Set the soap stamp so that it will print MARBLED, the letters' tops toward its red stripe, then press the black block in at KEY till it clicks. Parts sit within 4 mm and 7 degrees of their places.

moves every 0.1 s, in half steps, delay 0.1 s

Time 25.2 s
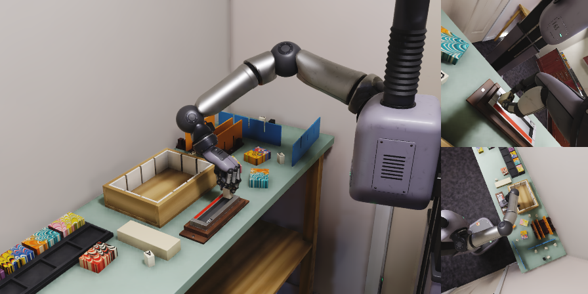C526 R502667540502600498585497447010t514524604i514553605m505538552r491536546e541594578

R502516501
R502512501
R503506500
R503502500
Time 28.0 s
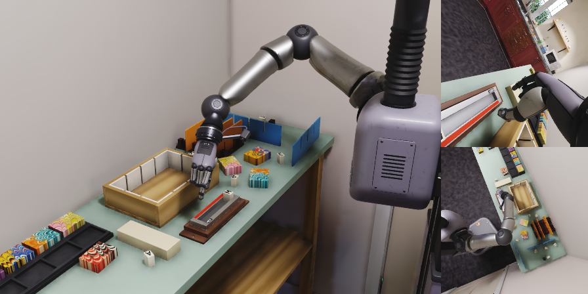C526 R487657520486598489476485404031t512509604i513569605m505536562r491534556e551585585

R466498454480580501500
R466498454481580499500
R466498454480582498500
R466498454480582498500
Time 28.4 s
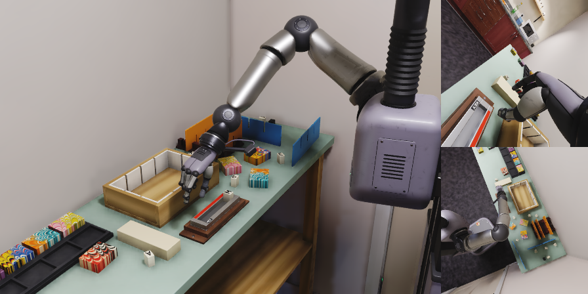C526 R482656513481597486438477425031t512509604i513569605m505536562r491534556e550578578

R465500456477580498500
R467500457477580498500
R467500457478580497500e471478396
R468500455476580495500e474484391
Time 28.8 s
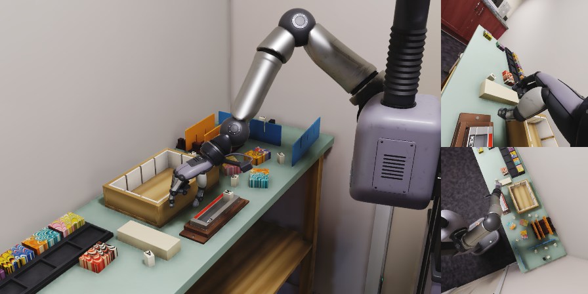C526 R476656506476596483412471462031t512509604i513569605m505536562r491534556e545570563

R468500455475578494500
R468500455473578493500
R466500454473578493500
R466500454471578492500e477520418
